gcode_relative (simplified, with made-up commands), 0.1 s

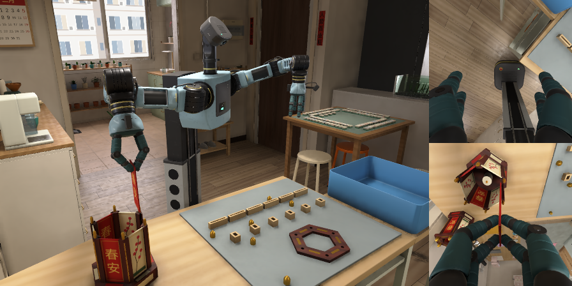R 136 -738 313, 27 -26 -93, 68 73 0, 0, tips 18 -7 130, 19 6 131, -19 6 131, -19 -7 131. L 430 130 291, 0 0 -100, 0 -100 0, 112, tips 19 66 131, 19 -66 131, -19 -66 131, -19 66 131. Base. Camera 606 -1351 620, -35 88 -32, 93 37 -1

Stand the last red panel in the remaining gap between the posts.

T1 G91 G1 X5.2 Y0.4 Z-2.9 A0.2 B0.0 C-0.4 S0.0
